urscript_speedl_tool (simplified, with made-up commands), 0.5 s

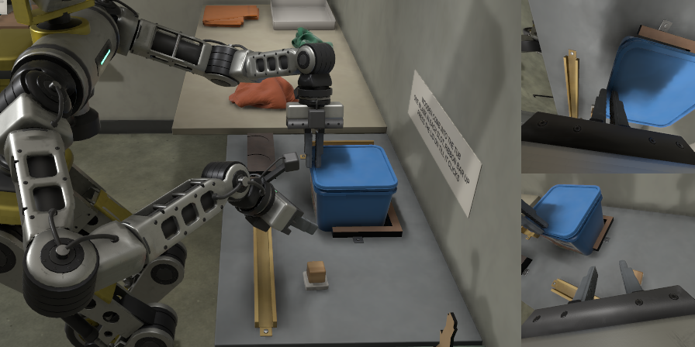R 77 605 809, 63 67 40, 54 0 -84, 40. L 110 582 982, 1 96 -28, 100 0 3, 8. Base. Camera 716, 0 53 85, 100 0 0

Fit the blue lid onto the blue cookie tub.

right: speedl(in_tool([0.000, 0.000, 0.000, 0.00, 0.00, 0.00]), a=5)
right: rq_move(162)
left: speedl(in_tool([-0.004, 0.000, -0.014, 0.01, 0.00, 0.00]), a=5)
left: rq_move(243)
set_base([0.000, 0.000, 0.000])
